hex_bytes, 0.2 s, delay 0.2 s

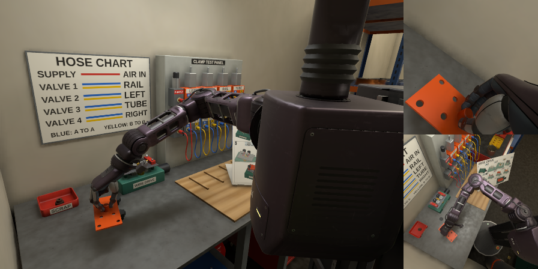R -260 406 566, 0 100 0, -87 0 -49, 9, tips 13 29 104, 20 51 106, 5 49 105, -8 34 49, -18 34 44. Base. Camera 497, 1 30 95, 100 -4 0

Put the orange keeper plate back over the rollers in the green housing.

5BF76572B8047FEAF8FFF8008008007FB7F47F9800800800800800800800800800800800800
